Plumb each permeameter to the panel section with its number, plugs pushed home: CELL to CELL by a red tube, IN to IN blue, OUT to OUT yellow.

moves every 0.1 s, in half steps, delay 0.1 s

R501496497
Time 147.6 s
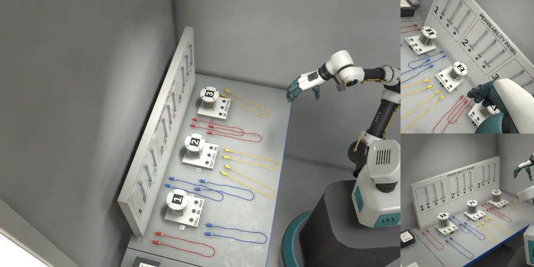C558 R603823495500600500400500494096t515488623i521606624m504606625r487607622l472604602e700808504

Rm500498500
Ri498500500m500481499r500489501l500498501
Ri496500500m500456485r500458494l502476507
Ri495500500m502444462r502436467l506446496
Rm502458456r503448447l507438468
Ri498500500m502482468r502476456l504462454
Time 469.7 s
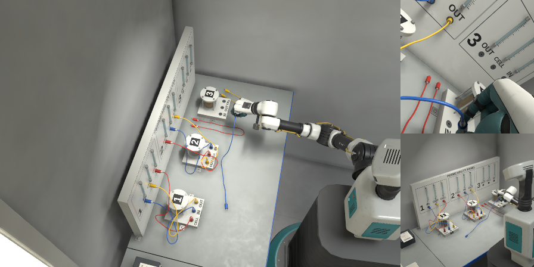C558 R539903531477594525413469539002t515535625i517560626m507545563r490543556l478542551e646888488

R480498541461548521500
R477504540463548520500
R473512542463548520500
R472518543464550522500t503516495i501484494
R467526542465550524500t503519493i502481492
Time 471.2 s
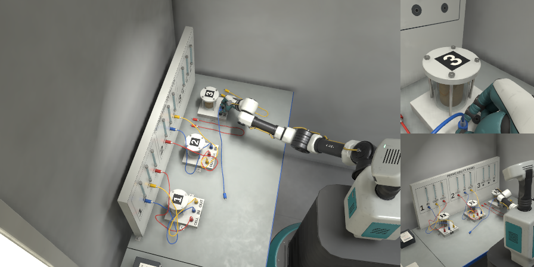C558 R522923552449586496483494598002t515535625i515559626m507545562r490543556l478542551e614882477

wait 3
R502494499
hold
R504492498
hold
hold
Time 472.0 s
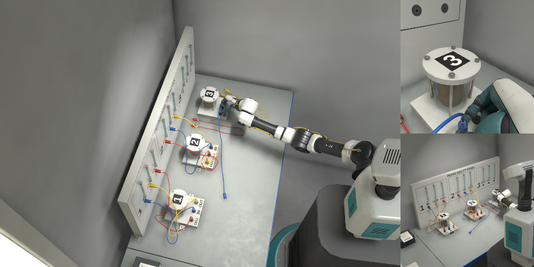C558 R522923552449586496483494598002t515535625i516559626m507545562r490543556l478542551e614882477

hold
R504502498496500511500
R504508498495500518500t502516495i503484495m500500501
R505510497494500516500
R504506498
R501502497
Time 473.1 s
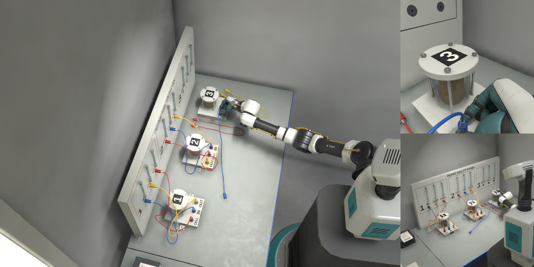C558 R522926552442581494483495598002t515535625i516559626m507545563r490543556l478542551e616883477

R503502496
R503502496
R503502496t502517494i502482493
R503504496t503520492i503479491
R503504496t503523491i504476490
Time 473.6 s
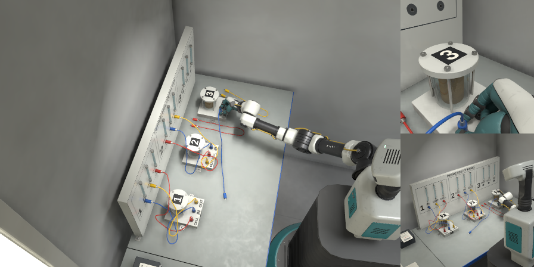C558 R522926552442581494483495598002t516535625i516559626m507545563r490543556l478542551e616883477

R505506496t503526489i504474488
R505510496t503529487i505471486
R504514494500500500500t503531485i506469484
R504516494
R504518494t503530486
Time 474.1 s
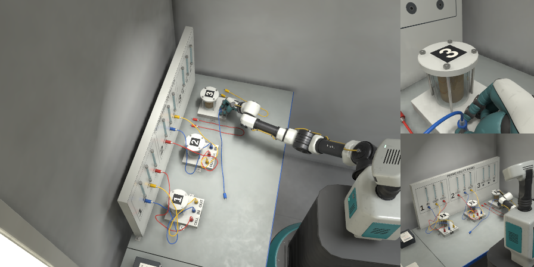C558 R522927552441581494483495598001t517536624i516559626m507545563r490543556l478542551e616883477

R505520493
R503520492
R505522491
R505526491
hold
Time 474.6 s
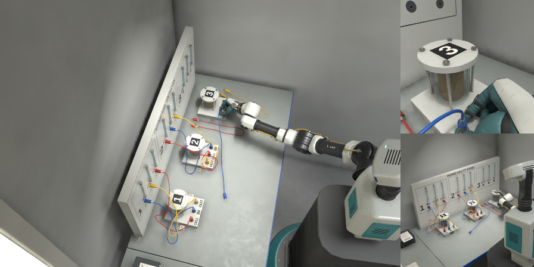C558 R523929552440580495483494598001t517537624i517560626m507545563r490543556l478542551e615884476

hold
hold
R503522492t500515495i502482494
R505520491t500500501i500499500
R503514492t500498500i500502500
R503502492t500496500i500503500
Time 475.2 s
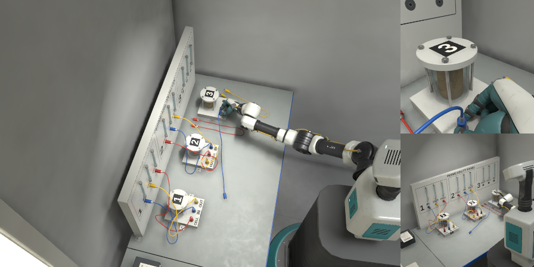C558 R523931552441581494483494598002t518537624i516562627m507545563r490543556l478542551e615884476

R503484492t498490500i499508499m500500502r500499502l500499501
R506472495t498489500i499507499m500499507r500496503l501497503
R514454498t498493500i499505498m500498507r500499505l500499504
R522446500t498497500i499500499m499499507r500499504l501499503
R522448500m499500505r500501505l501499506
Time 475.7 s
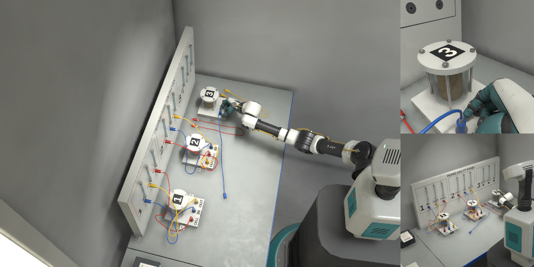C558 R524926551442581494483495598016t516526624i515570625m507543570r490541560l478540554e618885477

R517460498t499500500m500500502r500499505
R510474497m500500502
Ri500499500r500500502
Rr500500501
hold
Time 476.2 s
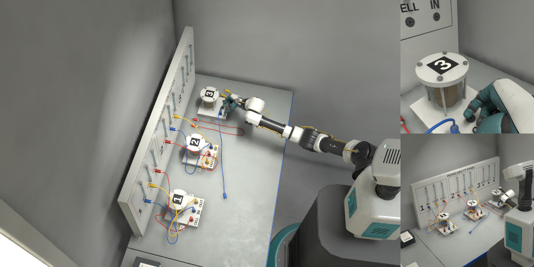C558 R527920552442581494483495598015t515526624i515569625m506543573r490540565l479539559e624886480

hold
R504482498505492502500t500503500i500498500
R503466496512480503500t501512497i502489497m500500499r500500498l500501499
R503446496521466503500t500505499i501496499m500500501r499500500l500501500
R502434495527456505500t501513497i502487497m500500498r500500498l500501498
R503428492530448508500t499500501i499501501m500500501r500500501l500500501
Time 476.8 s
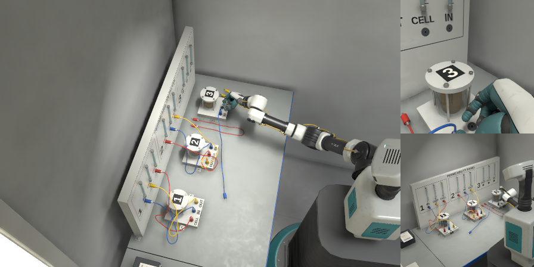C558 R527913551442581493469486594004t516533623i516562624m506543573r490540565l479539559e628886483

R506436486531446509500t500508498i500492498m500500498r500500498l500500499
R508446476533446509500t499490502i498509502m500500502r500500502l500500501
R509456464532446507500
R511468450530446508500
R515476435530446508500
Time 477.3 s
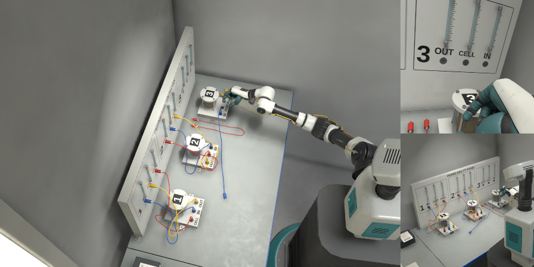C558 R528901546441580488434462565009t515530624i515565625m506543574r490540566l478540559e640881492

R521486414532446507500
R525490399532444507500
R528496382532444507500
R530496373532444507500
R532496363532444507500
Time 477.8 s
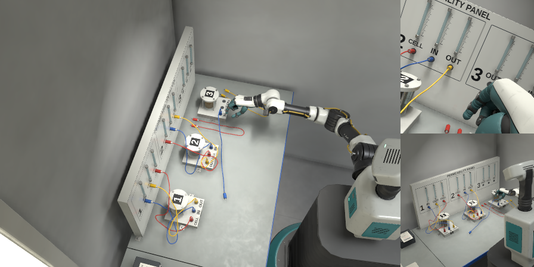C558 R533898525443580483418445518012t515527624i515566625m506543575r490540566l478540559e654874499

R533496360530444508500
R532498358530444508500
R531498361532444507500
R528498369532444507500
R525498381532444507500
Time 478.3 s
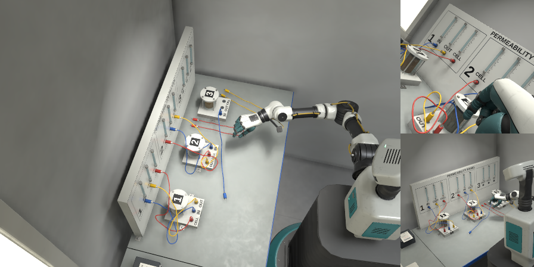C558 R540899493446582480425443467012t515527624i515566625m506543575r490540566l478540559e663865504

R521498397532442507500
R517500414534444506500
R514502431534442506500
R510506446532444507500
R507508463532444507500
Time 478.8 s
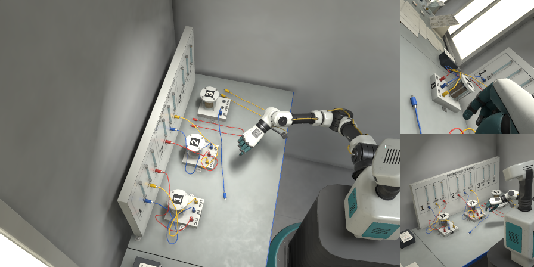C558 R545899471451585479454455424012t515527624i515566625m506543575r490540566l478540559e658873500

R504512476532444507500
R502516486534444506500
R502516490531448505500
R502514495527458505500
R501510497517470503500
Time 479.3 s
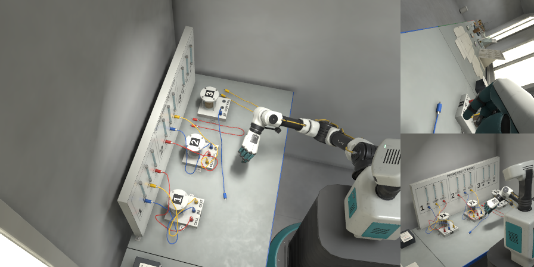C558 R546903467455587480496476403012t515527624i515566625m506543575r490540566l478540559e642885490

R502504499510484502500
hold
hold
hold
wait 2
R501498497
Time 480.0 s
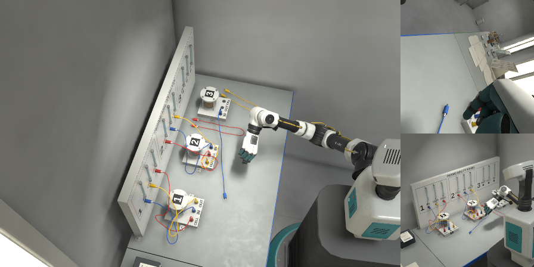C558 R546905467456588481506482402012t515527624i515566625m506543575r490540566l478540559e637886487

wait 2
R501498497 B500498503
B499493513
B499485527
B498477542
B498469554
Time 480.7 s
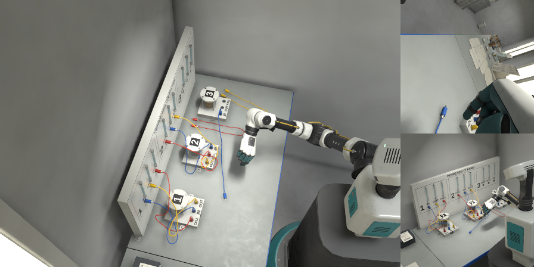C558 R542905464457588479511482402012t515527624i515566625m506543575r490540566l478540559e634886488

B498463564
B499459573
B499457578
B499456580
B498457577
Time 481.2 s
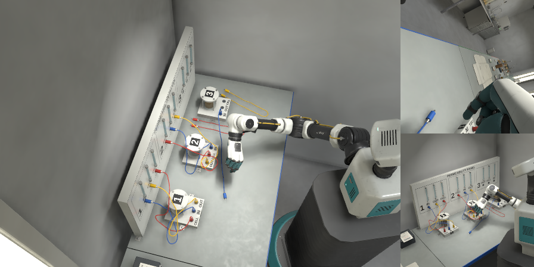C558 R528905454464588469534482408012t515527624i515566625m506543575r490540566l478540559e612886498

B498459573
B499463566
B499469556
B499476544
B499483531
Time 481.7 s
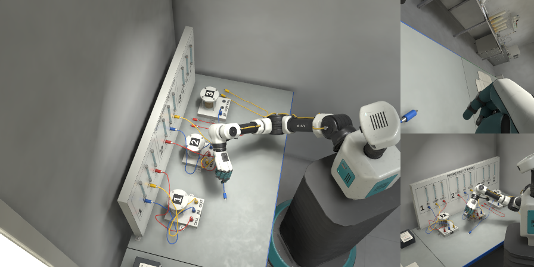C558 R517905440472588462555482418012t515527624i515566625m506543575r490540566l478540559e587887503

B499491515
hold
hold
hold
hold
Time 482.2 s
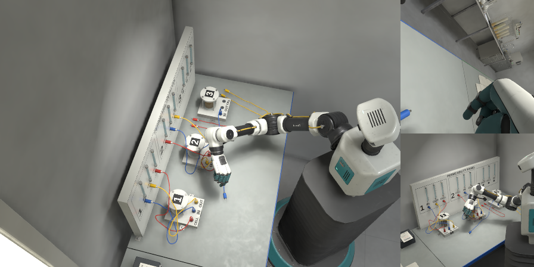C558 R516905437473588461558482421012t515527624i515566625m506543575r490540566l478540559e582887503

hold
hold
hold
hold
R507496501498494505500
R511498504495486509500
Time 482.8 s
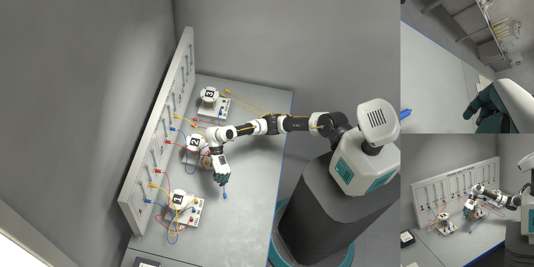C558 R515905438473588461558482421012t515527624i515566625m506543575r490540566l478540559e582887503

R517504507491476518500
R522512509487468524500
R526524512484462527500
R528534511481460529500
R528546511481462529500
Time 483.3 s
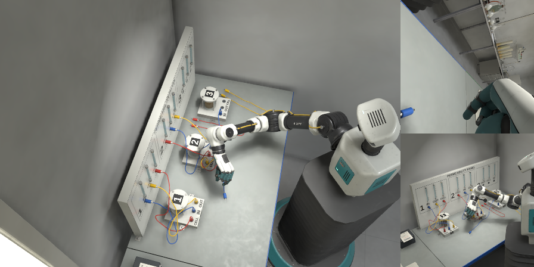C558 R519907439470580448575486435012t515527624i515566625m506543575r490540566l478540559e584885508

R527554509478466528500
R527560509480470527500
R524560508481474525500
R519548507485480519500
R512534503490486511500
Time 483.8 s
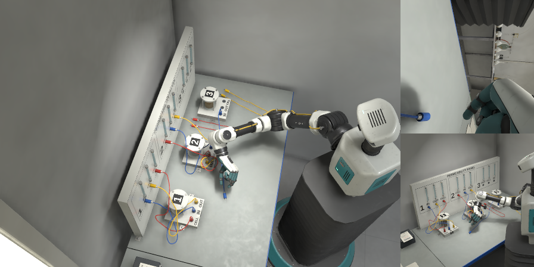C558 R525920441470563428591497460012t515527624i515566625m506543575r490540566l478540559e589888510

R507516501496494506500
R504504500499498503500
hold
R502496499
hold
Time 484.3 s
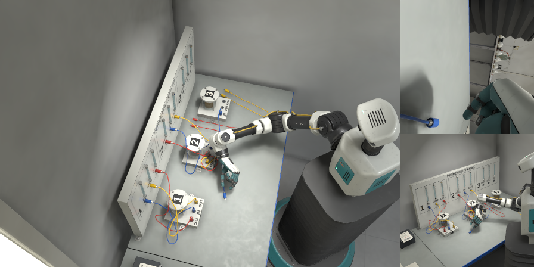C558 R526925441472557423594500465012t515527624i515566625m506543575r490540566l478540559e591890509

R500502496
R498508492
R498520486
R494534478
R493542477
R495542480
